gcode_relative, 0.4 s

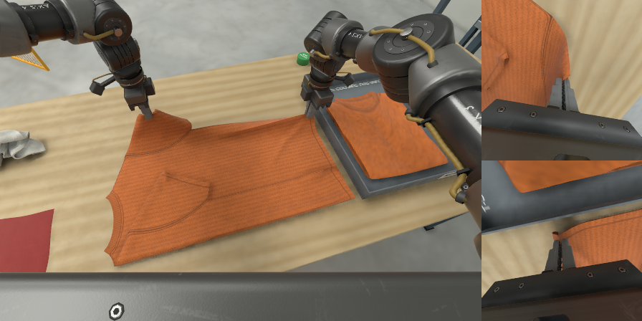R 677 -233 55, -1 0 -100, -96 -27 1, 4. L 614 278 119, 0 0 -100, 96 27 0, 3. Base. Head 0 58. Camera 119 0 646, 53 0 -85, 0 -100 0

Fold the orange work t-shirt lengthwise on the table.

T1 G91 G1 X-10.9 Y-3.4 Z10.8 A0.0 B0.0 C0.0 S0.0
T2 G91 G1 X-45.3 Y-13.3 Z25.7 A0.0 B0.0 C0.0 S0.0
